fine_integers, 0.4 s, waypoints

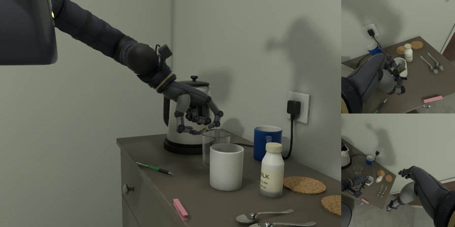R 385 -214 1461, 0 0 -100, 100 0 0, 96, tips 15 -12 123, 21 106 124, 4 106 125, -13 107 122, -28 104 102. L 435 -115 1086, 4 -42 -91, -100 -2 -4, 24, tips 16 -20 107, 17 -73 108, 6 -44 64, -10 -42 57, -22 -41 52. Camera 107 -774 1277, 35 92 -19, 93 -36 0
38480,-21409,146119,-22187,-22229,-8,9600,1492,-1202,12307,2112,10563,12424,394,10632,12533,-1256,10667,12163,-2816,10435,10223,43520,-11478,108571,20087,-19937,4796,2410,1586,-1968,10658,1666,-7311,10766,623,-4446,6406,-977,-4178,5748,-2175,-4087,5213

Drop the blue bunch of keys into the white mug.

38490,-21456,146103,-22191,-22230,-6,9600,1492,-1200,12307,2112,10562,12425,393,10631,12533,-1256,10666,12164,-2816,10434,10224,47136,-11950,109486,18062,-17888,7205,912,1580,-2318,10509,1747,-6794,10598,625,-4452,6404,-984,-4191,5734,-2122,-4046,5217
